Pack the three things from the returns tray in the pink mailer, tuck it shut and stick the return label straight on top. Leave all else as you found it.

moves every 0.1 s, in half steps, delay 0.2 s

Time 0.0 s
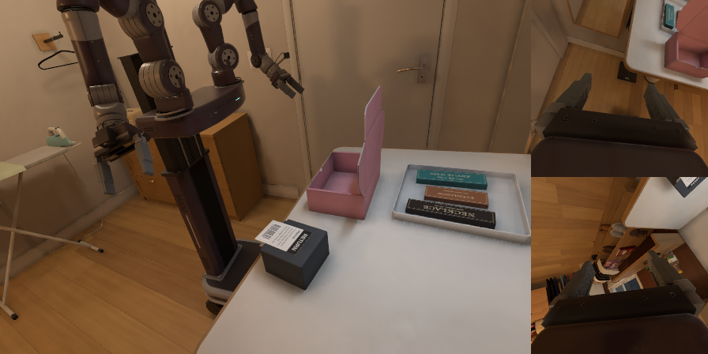C529 R413562376526570434596474510094e405455433 L523572550561569461455489411094e478464566

hold
B503499499
B511497497
B522494495
R508502495 B533490493
B542487490
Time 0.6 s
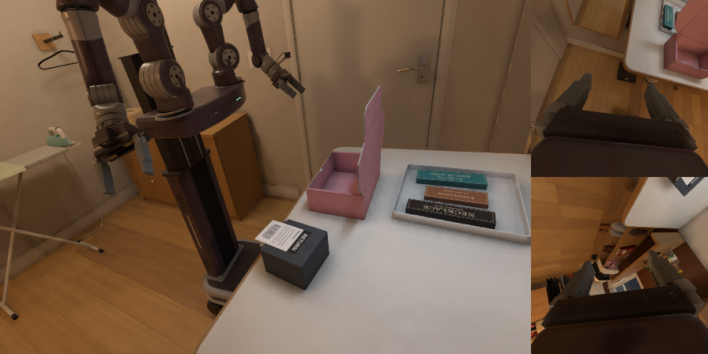C529 R415562374526570433596474509094e409455430 L526572547561569460455489412094e482464563

B549485488
B555483487
B560482486
B562482485
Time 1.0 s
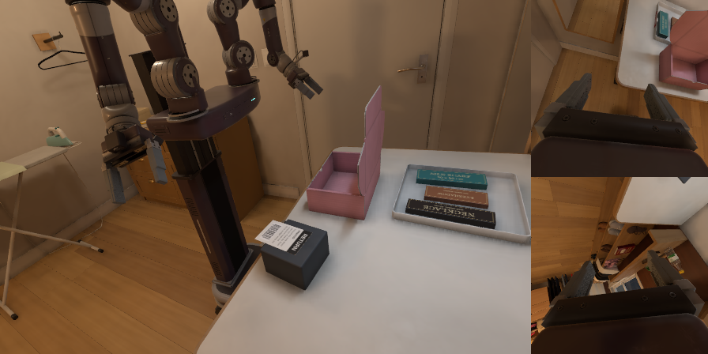C529 R429562359523570433596474506094e423455416 L546572528559569458451489413094e501464547

B561482485
B558482486
B555483487
B549485488
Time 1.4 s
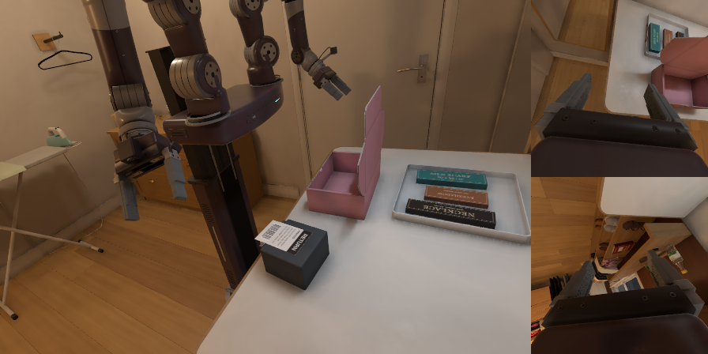C529 R442562344520570432597474502094e437455403 L566572507557569456448489415094e519464531

B541488490
B531491493
B521494495
B510497497
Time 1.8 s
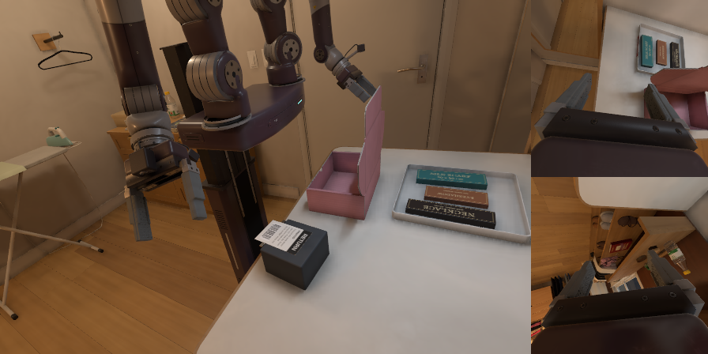C529 R453563329518570431597474499094e450455388 L583572488556569454445489417094e538464513

hold
hold
hold
hold
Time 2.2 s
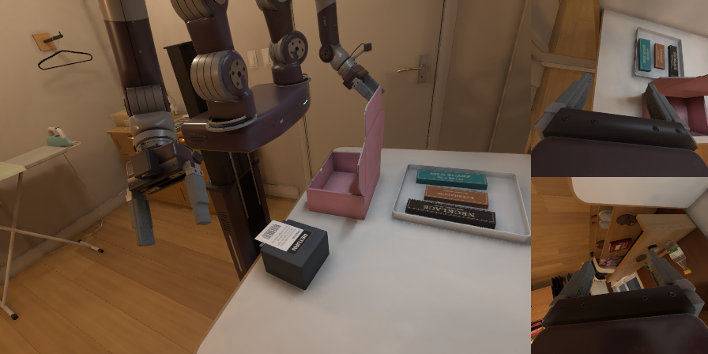C529 R455562327518570431597474498094e454455384 L585572485556569454445489417094e542464508

hold
L524506482506498506500e516496480
L545512466512496511500e530494457
L559518448517496515500e532498439
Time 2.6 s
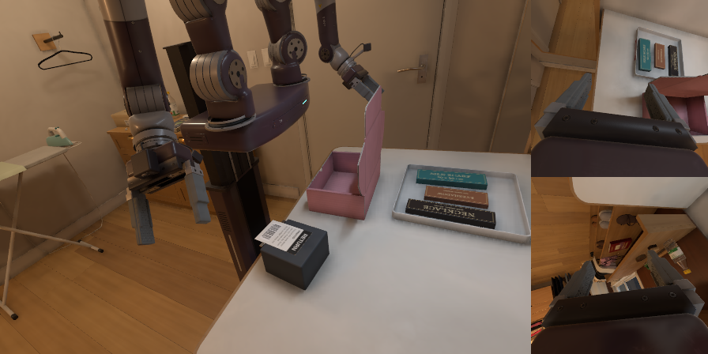C529 R455562327518570431597474498094e454455384 L586572485555570454445489417094e543464508

L569522434521496518500e533504429
L569526425520494520500e537512429
L561530421520494520488e542518428
Re501500502 L550534416520496520500e549524424
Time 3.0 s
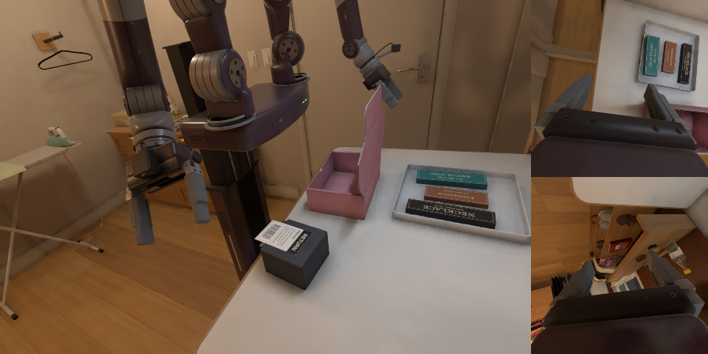C529 R455562327518570431597474498094e454455384 L600577473547582467448495415094e550464495

L541540412517496520500
L531546411514496517500
L526550410508498512500
L520552409503498505500
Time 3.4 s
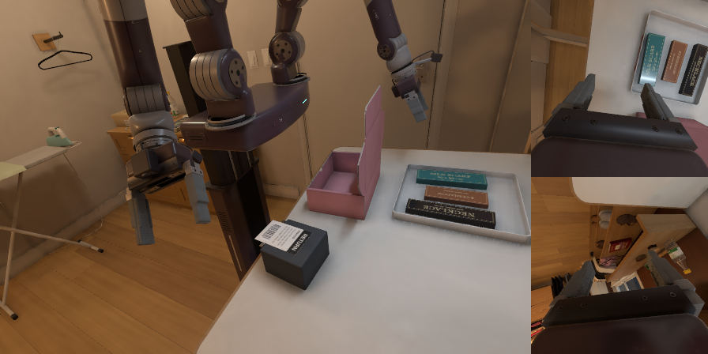C529 R455562327518570431597474498094e454455384 L611586455534592481452499412082e561469479

L516554409501500502497
L512556411
L509556414497500499500
L506548427
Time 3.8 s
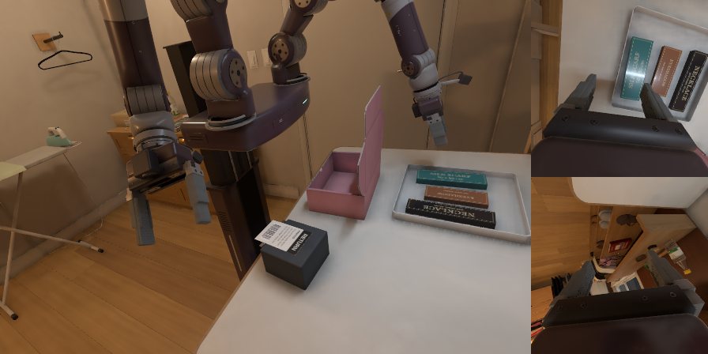C529 R455562327517570431597474498094e454455384 L615599434529594485452501412079e569481462

L506536446
L503518472
L500504493
hold
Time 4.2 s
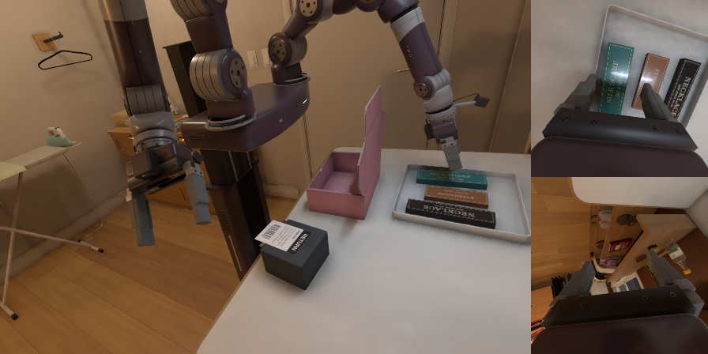C529 R455562327517570431597474498094e454455384 L616609420529594485453500412079e571494451

L500498504
L502502503500500500492
L509518504
L517532504499500498494
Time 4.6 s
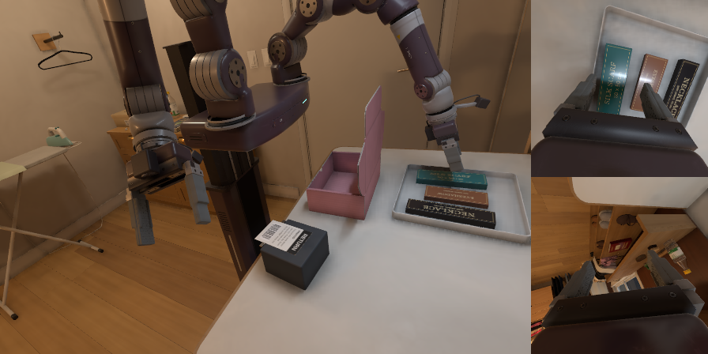C529 R455562327518570431597474498094e454455384 L616609419530594484453500412079e571495451

L518540503499502498500
L514542503
L508538502
L503530501
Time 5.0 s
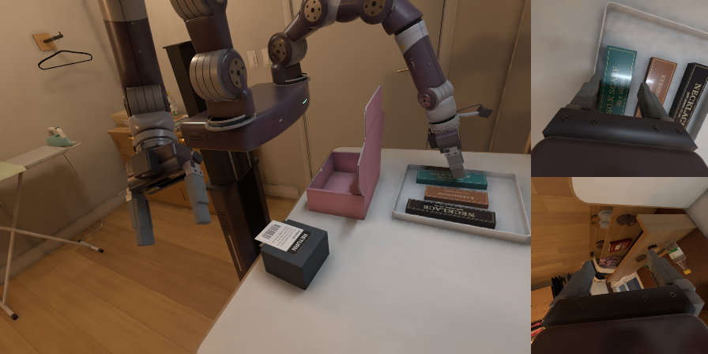C529 R455562327518570431597474498094e454455384 L620618420530594484452500412068e574504450

L501524502
L501518502
hold
L501500502
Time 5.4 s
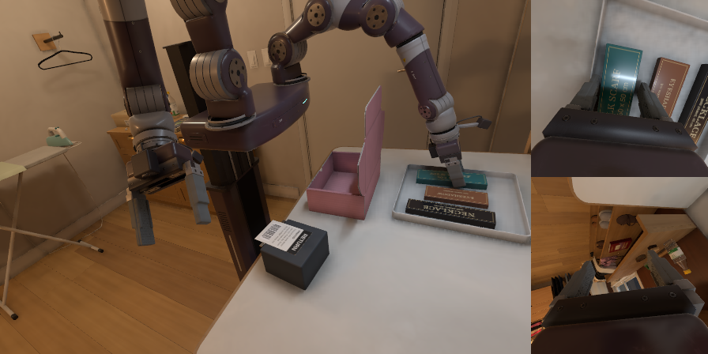C529 R455562327518570431597474498094e454455384 L620624420530594484452500412068e575509450

hold
L498498501500500500460
L498498501500500500460
L499498503500500500460
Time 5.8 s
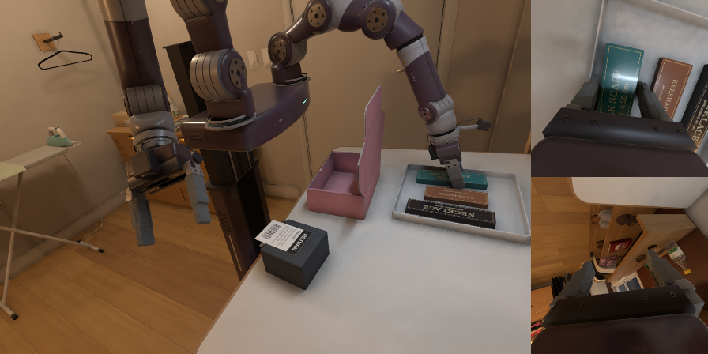C529 R455562327518570431597474498094e454455384 L621625420530594484452500412066e575510450

L499498503500500500490
L499498503500500500490
L498498501500500500490
hold
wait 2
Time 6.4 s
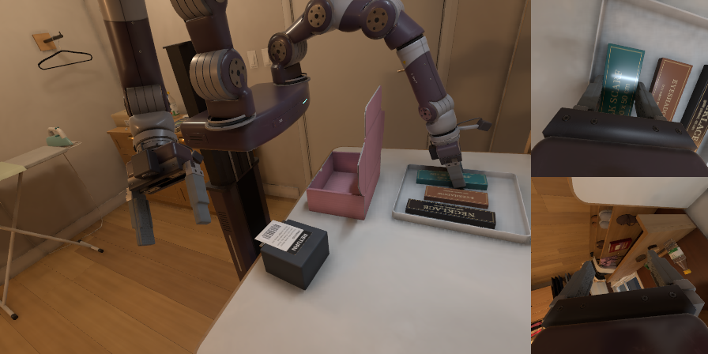C529 R455562327518570431597474498094e454455384 L621624419530594484452500412056e575510450

hold
hold
L498498504
hold
L499496506
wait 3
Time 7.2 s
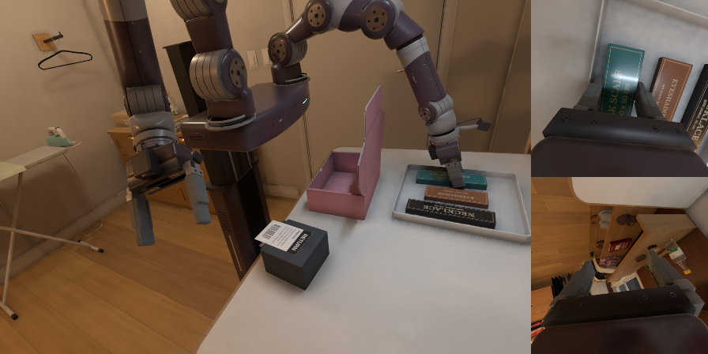C529 R455562327518570431597474498094e454455384 L620624420530594484452500412056e575510450

L498476501
L496454505
L492444529498500501500
L489444557
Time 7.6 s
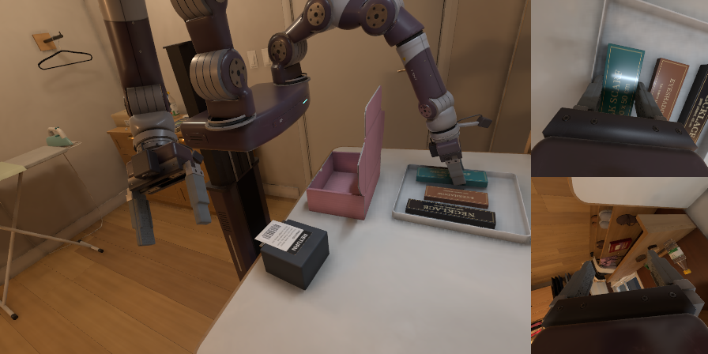C529 R455562327517570431597474498094e454455384 L621621420530594484452500412056e574508450

L483458582
L481476600
L478486607502504499500
L474488604502510499500
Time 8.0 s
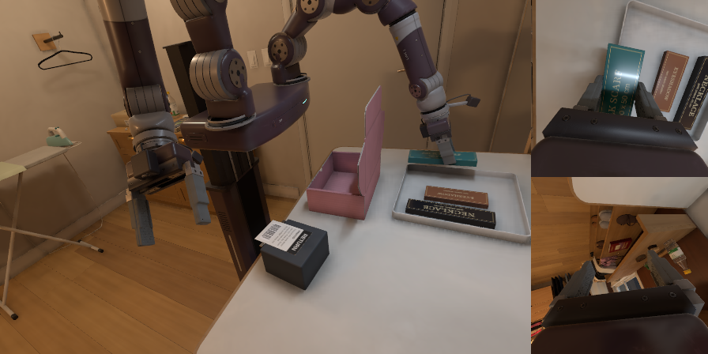C529 R455562327518570431597474498094e454455384 L618611433530594483452499412056e573496458

L469486603501518502500
L462488600501524502500
L455488593503530501500
L448488586503534501500
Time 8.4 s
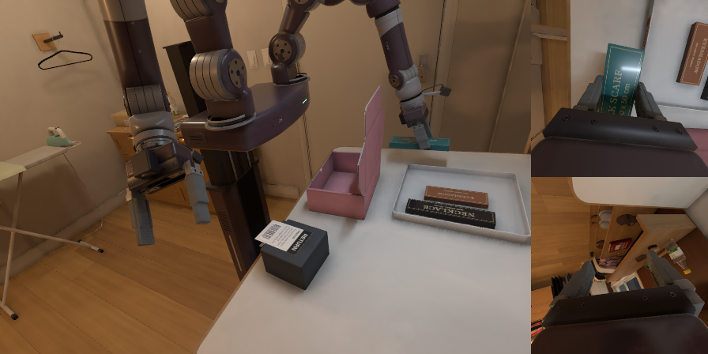C529 R455562327518570431597474498094e454455384 L611607458528594479441499419056e571488477

L439488575500536500500
L431488566500536500500
L426488555501536502500
L420488542501536502500
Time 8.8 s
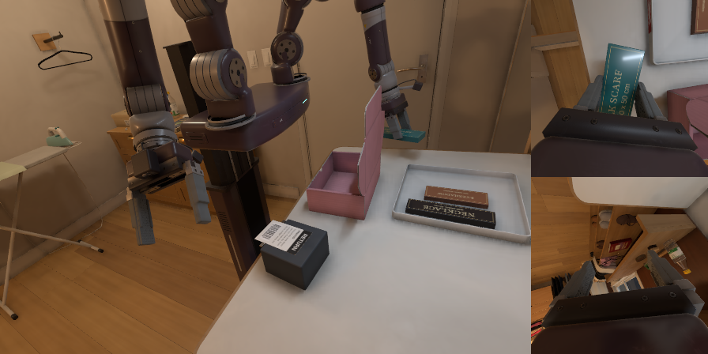C529 R455562327518570431597474498094e454455384 L598604474522594472422500438056e568483491

L416488525501536502500
L411488509501536502500
L411488491501536502500
L412486473501536502500
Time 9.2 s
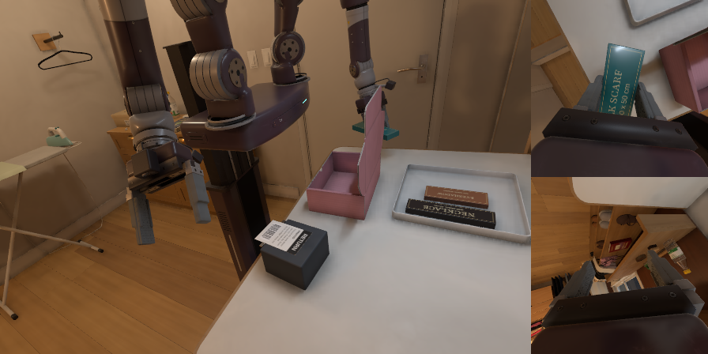C529 R455562327517570431597474498094e454455384 L580601480514594468408500462056e560479498

L415486457501536502500
L422488441498536501500
L431490425498536501500
Re501500502 L440490417498536501500e481492434
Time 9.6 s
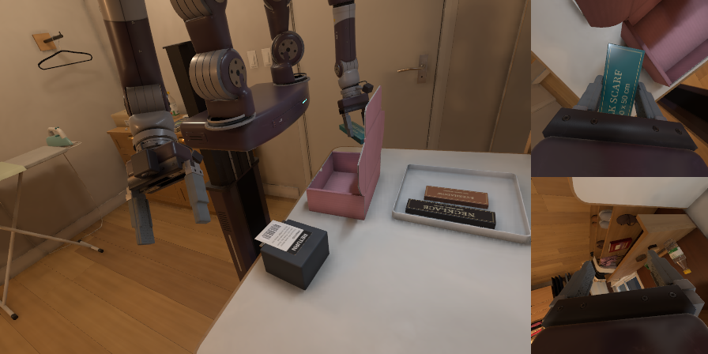C529 R455562327517570431597474498094e454455384 L564599473506594467401501484056e553476494

L445492410497536502500e484494430
L450496404497536502500
L455498400497536502500
L457500399497534502500
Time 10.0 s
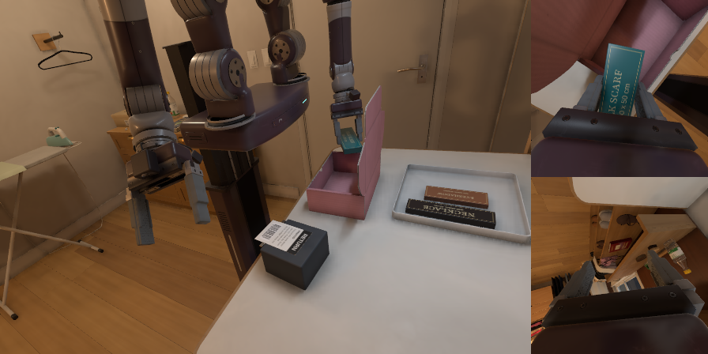C529 R455562327517570431597474498094e454455385 L551597455497594467401501511056e546474480

L460502400497534502500
L465504404497532502500
L470506420498528501500
L476506437498522501500
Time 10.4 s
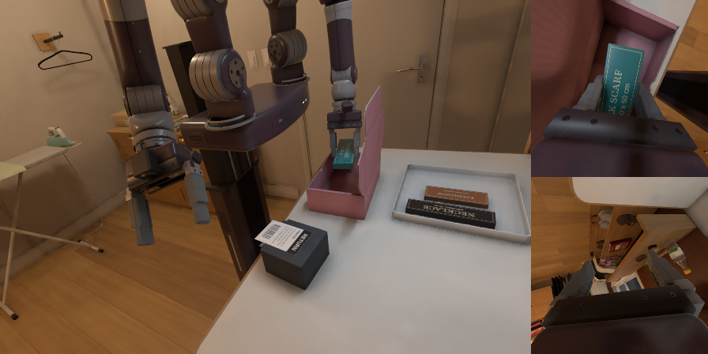C529 R455562327517570431597474498094e454455385 L542598433488594469407500536056e542475463

L487502465
hold
hold
L499498503
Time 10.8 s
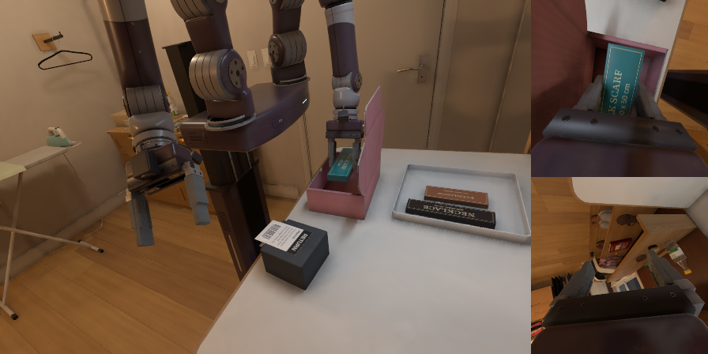C529 R455563327518570431597474498094e454455385 L538599421484594470412500548056e540477452

L498502501
L500522504500502500500
L503544508
L505566511
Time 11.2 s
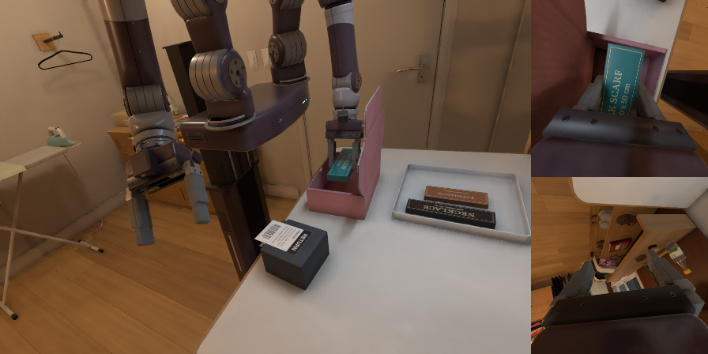C529 R455562327518570431597474498094e454455385 L538600422484594470412500548056e540477452

L507578515
L506572513
L505558508
L503540505
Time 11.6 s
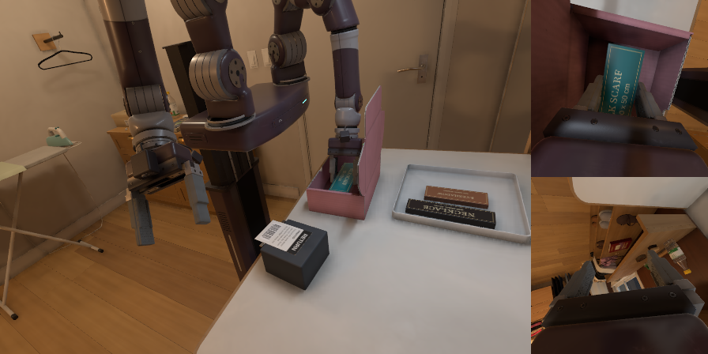C529 R455562327518570431597474498094e454455385 L539616424483594470413499549056e543491450

L500524504499500498518
L499510503
hold
L501500502
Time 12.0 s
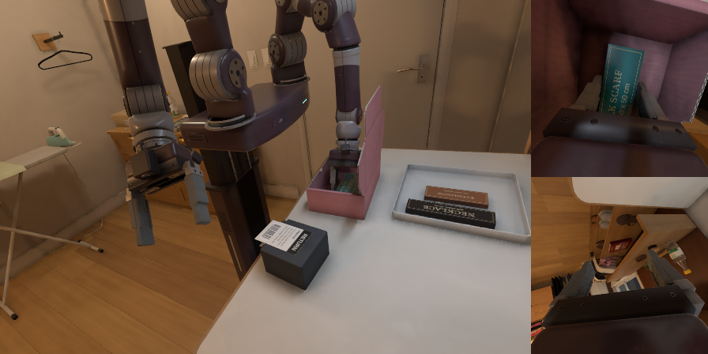C529 R455562327518570431597474498094e454455385 L539624425483594470413500549074e544500450

hold
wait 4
L503500501
hold
hold
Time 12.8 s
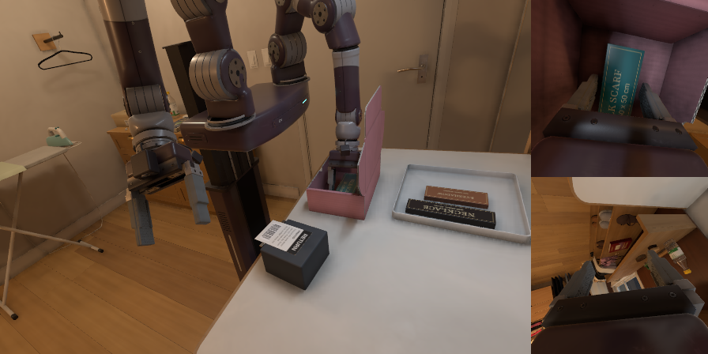C529 R455562327518570431597474498094e454455385 L539624424483594470413500548074e544501450

hold
L500470504
L502440506
L503420508
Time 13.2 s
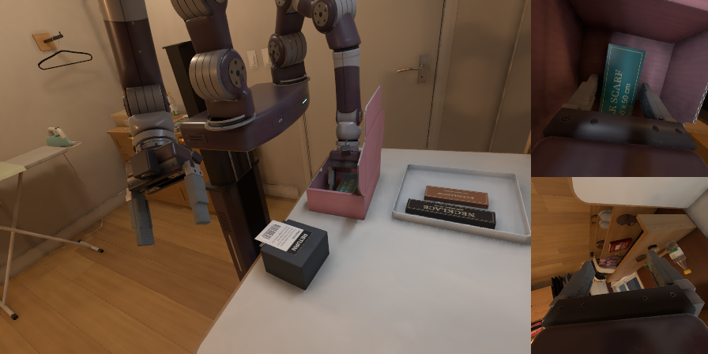C529 R455562327518570431597474498094e454455385 L540621424483594470413500548074e544498450

L504408514500498500500
L513412535501492502500
L523432559501486502500
L534464583501478502500
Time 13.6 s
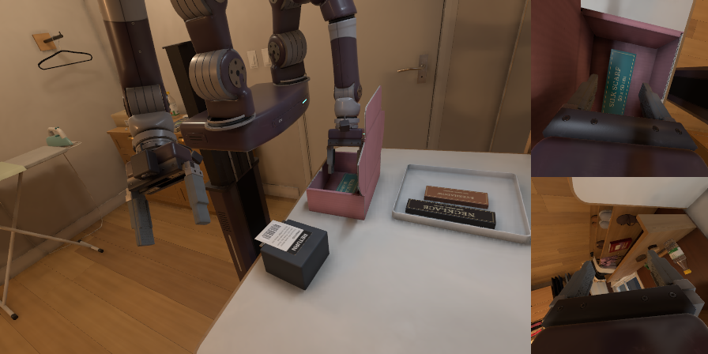C529 R455562327518570431597474498094e454455385 L541605427485594469412501547074e543485454

L541488597501472502500
L548498600501470502500
L554500599502470499500
L562500593502468499500
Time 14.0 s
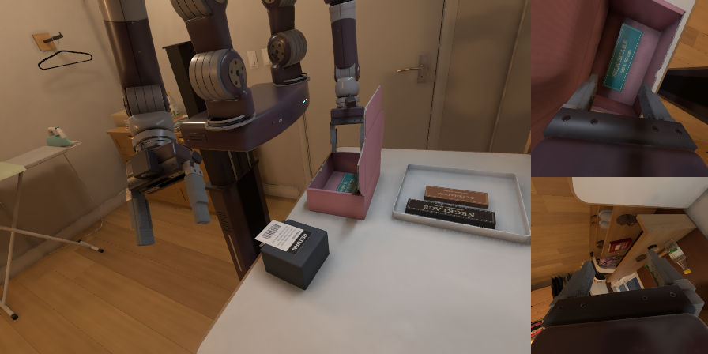C529 R455562327518570431597474498094e454455385 L550598447490593465404500528074e547475473

L569500586503466501504
L578502578503464501500
L588502567502464499500
L594502551502464499500
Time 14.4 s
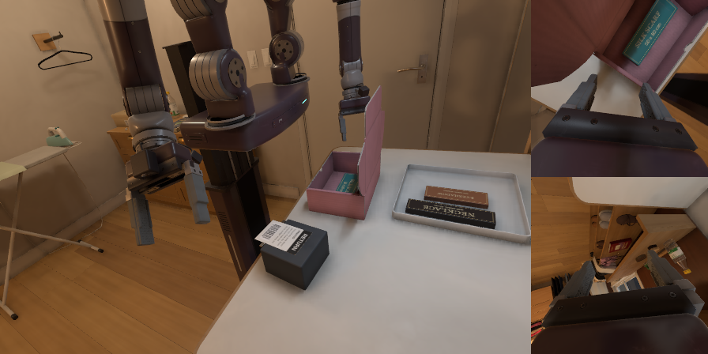C529 R455562327518570431597474498094e454455385 L562597464497593464400499506078e554475485

L596502536502464499500
L597504518502464499500
L596506502501462497500
L591506487499462498500
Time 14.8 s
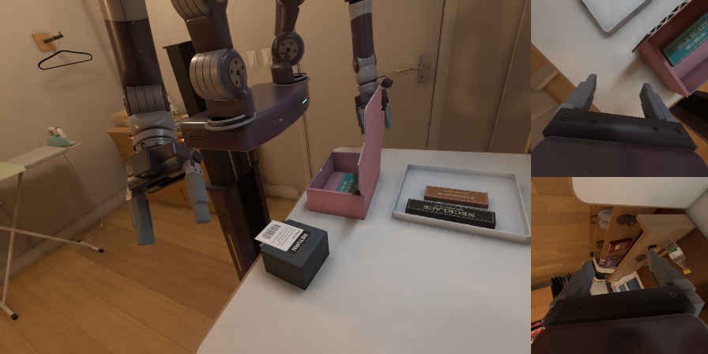C529 R455562327518570431597474498094e454455385 L583598473507593464402499479078e564476494

L584506472499464498500
L574508455499464498500
L563508443499462498500
L550508430499462498500
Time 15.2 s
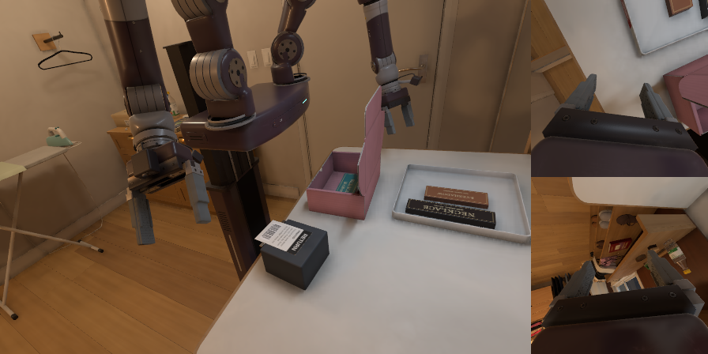C529 R455562327518570431597474498094e454455385 L602600469516593468412499453078e571479491

L539508420499464498500
L525508413498464497500
L512508407498464497500
L500508400499470498500
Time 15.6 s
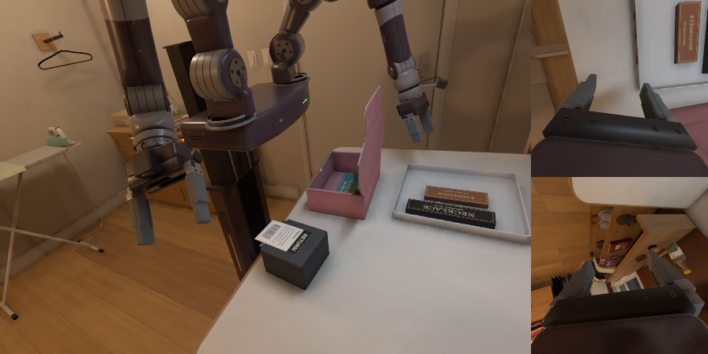C529 R455562327517570431597474498094e454455385 L613604451526593475431500428078e572486474

L491510397499476498500
L485512395497484499500
L483510395
L481510396500498500500
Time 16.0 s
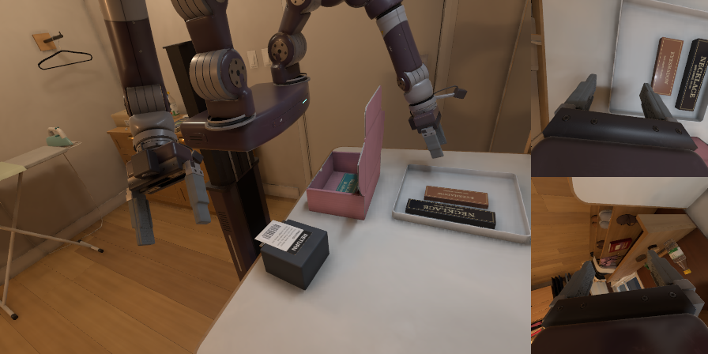C529 R455562327517570431597474498094e454455385 L612606431531593480445500416078e567491463

L479510400
L481508415e483526451
L485506436e485524465
L490502466e492512484
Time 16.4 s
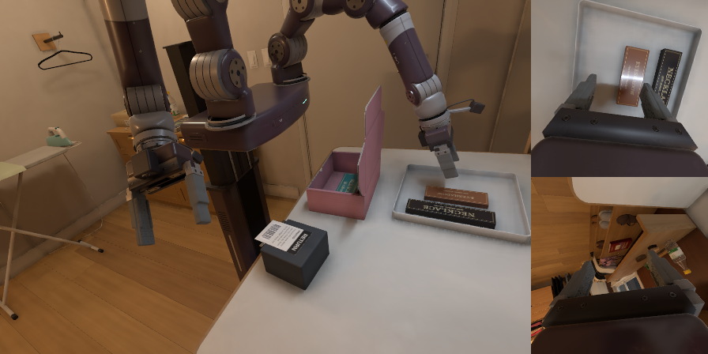C529 R455562327517570431597474498094e454455385 L609609409532593481447501415078e563496448

Re497500495
hold
hold
hold
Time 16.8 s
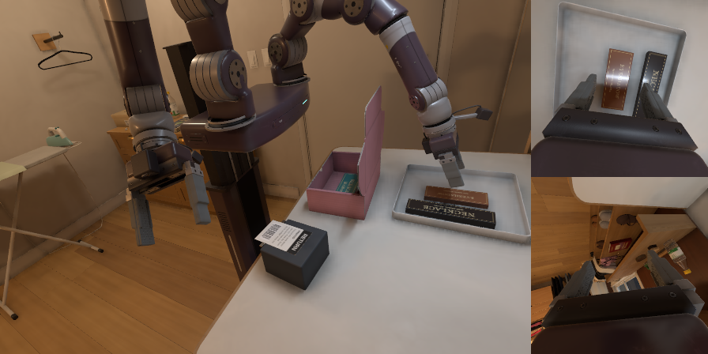C529 R455562327518570431597474498094e454455385 L607609402532593481447501415078e561499444

hold
L511514495498500501495
L524532489498500501492
L524540489
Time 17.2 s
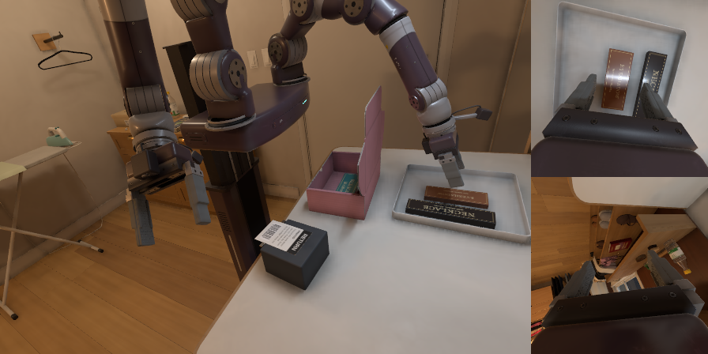C529 R455562327518570431597474498094e454455385 L608610402532593480447500415078e561499444

L519542493499498498500
L511538495
L506532498
L503524501
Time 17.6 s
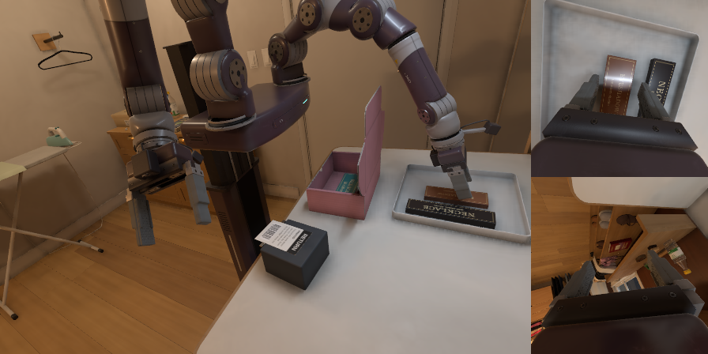C529 R455562327517570431597474498094e454455385 L612619399531593481447500415070e565508441

L501518502
L501510502
hold
L499498503
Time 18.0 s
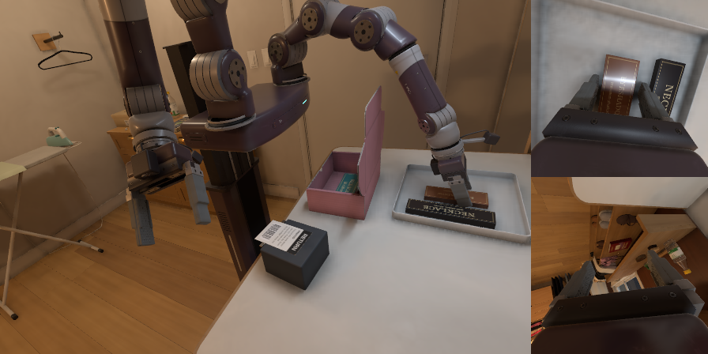C529 R455562327518570431597474498094e454455385 L613625399532593480447500415070e566515440

L498498504500500500460
L499498503500500500460
L498498501498500501460
L499498503498500501490
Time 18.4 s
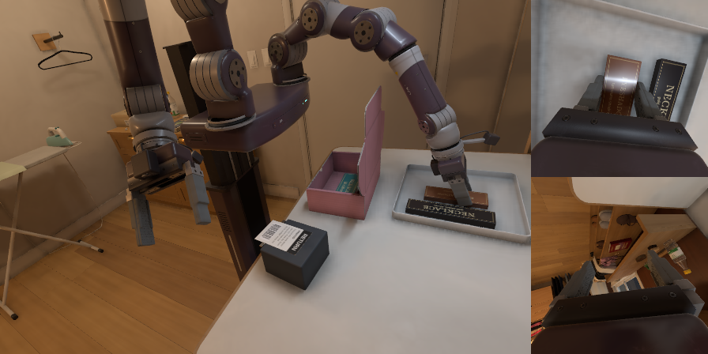C529 R455562327518570431597474498094e454455385 L613625399532593481447500415055e566515440

L499498503500500500490
L499498503500500500490
hold
hold
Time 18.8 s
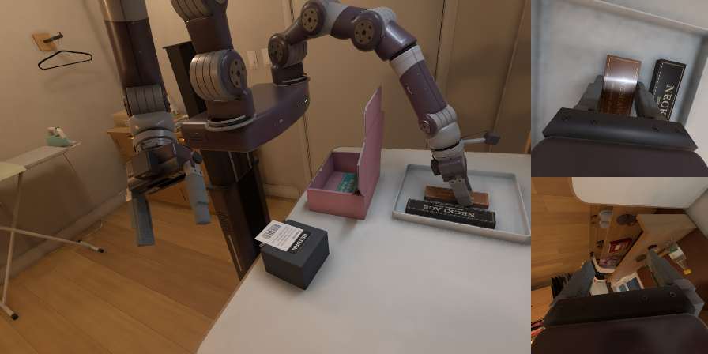C529 R455562327518570431597474498094e454455385 L613625399532593480447500415055e566515440

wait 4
L498498504
hold
hold
L498474504
L498452508
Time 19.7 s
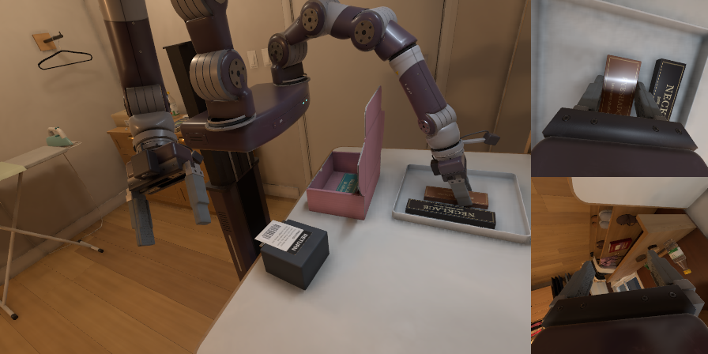C529 R455562327518570431597474498094e454455385 L613625399532593480447500415055e566515440

L503440531
L504442559
L507458586500500500500
L511474602
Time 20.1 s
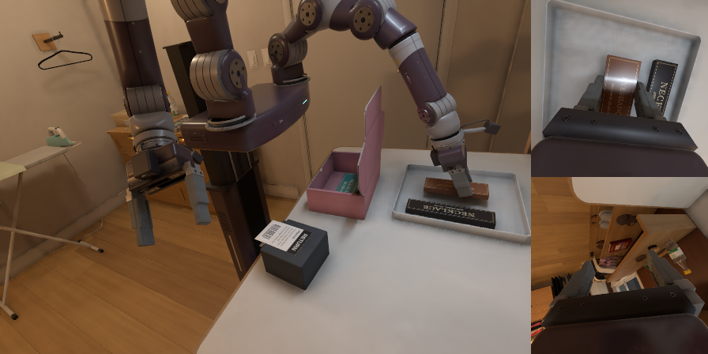C529 R455562327518570431597474498094e454455385 L613615403532593480447499415055e566503445

L510482608
L506484610502500499500
L505486611502502499500
L500486612503504501500
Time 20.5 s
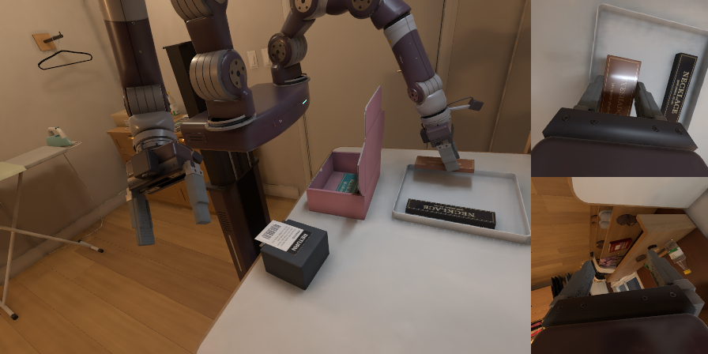C529 R455562327518570431597474498094e454455385 L615610422532593479447499415055e568496455

L495486610503510501500
L488486607502516499500
L477486605500524500500
L468486601501532502500
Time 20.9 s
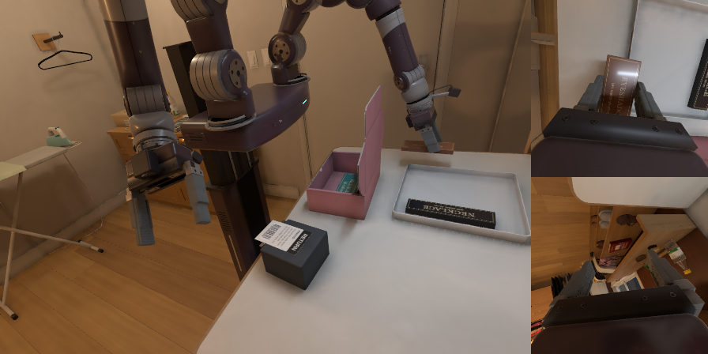C529 R455562327518570431597474498094e454455385 L614607446531593478443500418055e569491470

L452488592503534501500
Re501500502 L440488581502536499500e496474564
Re502500503 L430488569501536502500e494476558
Re502500503 L425488557501536502500e486478552
